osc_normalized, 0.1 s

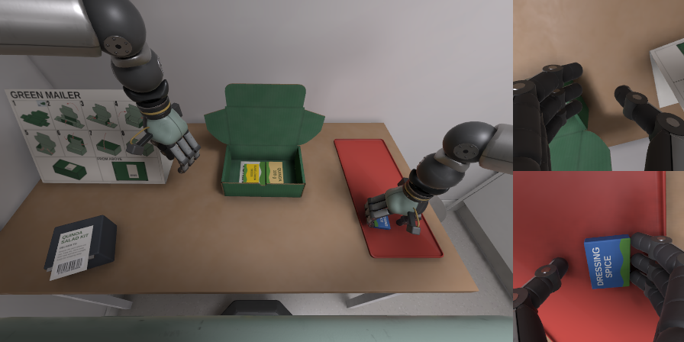R 401 -384 821, 0 0 -100, 20 98 0, 67, tips 0 -42 145, 23 41 146, 0 43 146, -23 42 146. L 489 199 995, 1 1 -100, 45 89 1, 34, tips 0 27 145, 23 -25 146, 0 -25 147, -23 -25 147. Base. Head 0 52. Camera 129 -1 1406, 61 0 -79, 0 -100 0

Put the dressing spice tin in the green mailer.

[0.000, 0.000, 0.000, 0.000, 0.000, 0.000, 0.08, 0.000, 0.007, 0.000, 0.000, -0.007, 0.000, 0.000, -0.006, 0.000, 0.000, -0.011, 0.000, 0.000, 0.000, 0.000, 0.000, 0.000, 0.000, 0.47, 0.000, 0.000, 0.000, 0.000, 0.000, 0.000, 0.000, 0.000, 0.000, 0.000, 0.000, 0.000, 0.000, 0.000, 0.000, 0.000, 0.000]
